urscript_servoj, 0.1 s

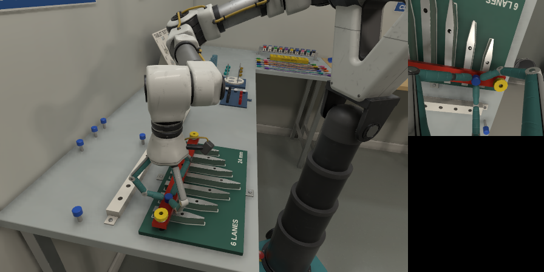R joints 64 27 -91 111 63 -84 43, 472 1 26, 1 4 -100, 75 67 3, 20, tips 0 -16 167, 15 8 167, -14 8 167. Torso joints 473. Base. Camera 539 383 473, -30 -79 -54, -95 31 7
servoj([1.1179, 0.4786, -1.5919, 1.9411, 1.1020, -1.4711, 0.7528])
rq_move(226)
set_thumb([0.000, -0.016, 0.167])
set_index([0.015, 0.008, 0.167])
set_middle([-0.014, 0.008, 0.167])
set_torso([0.473])
set_base([0.000, 0.000, 0.0000])

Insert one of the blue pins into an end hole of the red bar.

rq_move(218)
set_thumb([0.000, -0.020, 0.167])
set_index([0.018, 0.010, 0.167])
set_middle([-0.017, 0.010, 0.167])
